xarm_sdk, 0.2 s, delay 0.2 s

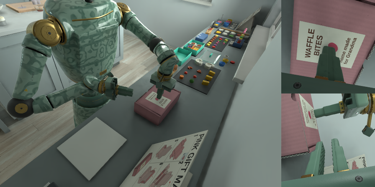R 451 -92 894, 91 41 0, 0 1 100, 14. L 566 1 874, -1 -1 -100, -100 0 1, 0. Base. Camera 780 -527 1389, -39 63 -67, 81 59 8
right.set_servo_cartesian([451.0, -91.9, 893.9, 90.1, 0.3, 114.1])
right.set_gripper_position(110)
left.set_servo_cartesian([566.0, 1.0, 874.0, 179.7, -0.4, -89.7])
left.set_gripper_position(0)
base.move(0.0, 0.0, 0.0)

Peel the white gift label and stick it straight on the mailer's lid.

right.set_servo_cartesian([451.1, -91.7, 893.8, 90.0, 0.4, 114.2])
left.set_servo_cartesian([547.0, 1.2, 858.2, 179.5, -0.4, -89.7])
left.set_gripper_position(2)
base.move(-0.1, 0.0, 0.0)
